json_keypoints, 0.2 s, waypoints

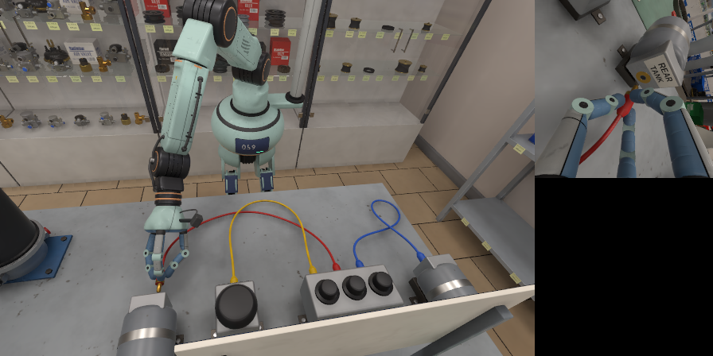R 646 -280 914, 79 -9 -60, 18 -91 38, 15, tips 0 -7 144, 15 9 146, -13 17 147. Base. Camera 953 -137 1480, -71 17 -68, 17 98 7
{"arm": {"points": [550.2, -268.9, 986.1, 642.4, -264.3, 907.4, 648.6, -295.8, 920.6], "thumb": [0.0, -6.9, 144.5], "index": [15.1, 8.9, 146.4], "middle": [-13.2, 17.2, 147.4]}, "base": [0.0, 0.0, 0.000]}

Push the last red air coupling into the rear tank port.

{"arm": {"points": [556.8, -271.9, 987.2, 649.9, -273.1, 910.8, 653.7, -291.2, 918.4], "thumb": [0.0, 7.5, 136.2], "index": [15.4, 9.0, 146.3], "middle": [-0.3, -3.9, 137.2]}}
